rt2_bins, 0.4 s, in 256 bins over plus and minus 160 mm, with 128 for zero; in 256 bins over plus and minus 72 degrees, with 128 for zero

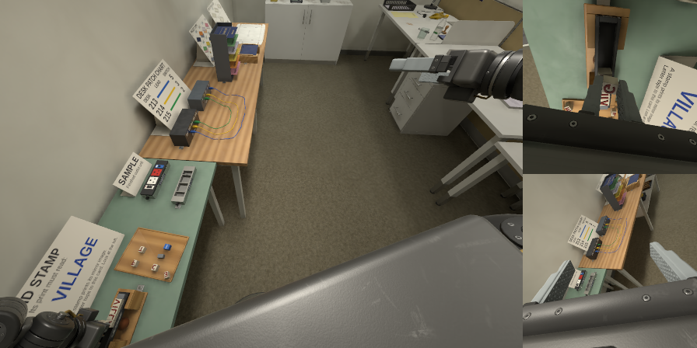R 418 -453 640, 91 18 -36, 4 -93 -37, 110. L 260 408 139, 14 10 -99, 50 85 16, 21. Camera 119 -23 845, 57 -19 -80, -32 -95 0

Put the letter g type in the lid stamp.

0 128 128 128 128 128 128 0 116 131 119 120 137 138 215
